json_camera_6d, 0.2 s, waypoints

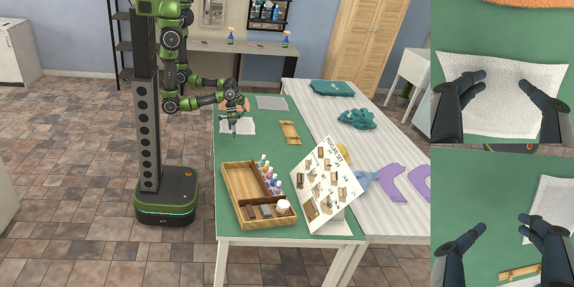R 108 -74 1859, 7 70 71, -11 -71 70, 55, tips 0 -37 146, 12 35 147, -12 35 147. L 149 -201 2141, -9 83 55, 100 8 4, 56, tips 0 37 146, 12 -35 146, -12 -36 147. Base. Camera 1866, 7 -83 -56
{"right": {"position": [0.108, -0.074, 1.859], "rotation": [-0.991, 0.130, -0.029, -0.113, -0.706, 0.699], "gripper": 0.055, "thumb": [0.000, -0.037, 0.146], "index": [0.012, 0.035, 0.147], "middle": [-0.012, 0.035, 0.147]}, "left": {"position": [0.149, -0.201, 2.141], "rotation": [0.005, -0.556, 0.831, 0.996, 0.076, 0.044], "gripper": 0.056, "thumb": [0.000, 0.037, 0.146], "index": [0.012, -0.035, 0.146], "middle": [-0.012, -0.036, 0.147]}, "base": [0.000, 0.000, 0.000]}

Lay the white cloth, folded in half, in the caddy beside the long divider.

{"right": {"position": [0.121, -0.090, 1.887], "rotation": [-0.893, 0.315, -0.322, -0.450, -0.624, 0.638], "gripper": 0.056, "thumb": [0.000, -0.037, 0.146], "index": [0.012, 0.036, 0.147], "middle": [-0.012, 0.036, 0.147]}, "left": {"position": [0.149, -0.200, 2.141], "rotation": [0.004, -0.555, 0.832, 0.996, 0.073, 0.044], "gripper": 0.056, "thumb": [0.000, 0.037, 0.146], "index": [0.012, -0.036, 0.146], "middle": [-0.012, -0.036, 0.147]}, "base": [0.000, 0.000, 0.000]}
